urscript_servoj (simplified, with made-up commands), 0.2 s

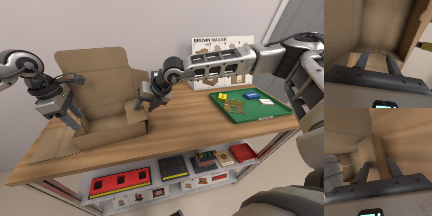R joints 104 48 -108 113 -97 48 78, 482 -101 930, 39 40 -83, -6 -89 -46, 52. L joints 89 35 -82 86 -87 91 -44, 502 140 932, 1 -14 -99, -100 7 -2, 49. Torso joints 351. Base. Head -22 40. Camera 117 -33 1234, 71 -29 -64, -38 -93 0
right: servoj([1.8174, 0.8310, -1.8790, 1.9752, -1.6909, 0.8381, 1.3656])
right: rq_move(134)
left: servoj([1.5480, 0.6137, -1.4309, 1.4962, -1.5122, 1.5804, -0.7593])
left: rq_move(141)
set_torso([0.351])
set_base([0.000, 0.000, 0.0000])
set_head([-0.3887, 0.6991])

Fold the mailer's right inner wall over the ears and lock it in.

right: servoj([1.8857, 0.6131, -1.9319, 1.9330, -1.7910, 1.0277, 1.5250])
right: rq_move(135)
left: servoj([1.5311, 0.6103, -1.4432, 1.4877, -1.5182, 1.5728, -0.7650])
left: rq_move(138)
set_torso([0.350])
set_head([-0.3877, 0.6991])
